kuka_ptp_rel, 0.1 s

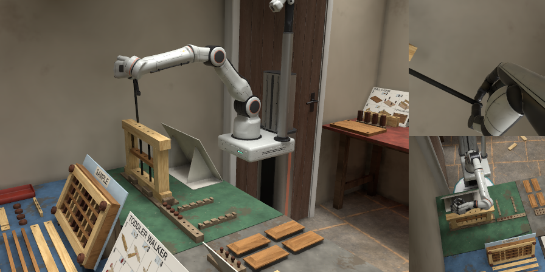R joints -1 33 66 143 -125 -119, 604 -251 1344, -73 -66 -16, 67 -74 0, 0, tips 24 51 154, 26 78 157, 10 64 89, -14 61 80, -31 59 73. Torso joints 577. Base. Camera 1351 1583 1595, -52 -81 -29, -84 54 0

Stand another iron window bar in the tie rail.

PTP_REL {A1 -0.04, A2 0.14, A3 -0.20, A4 0.05, A5 -0.08, A6 0.00}
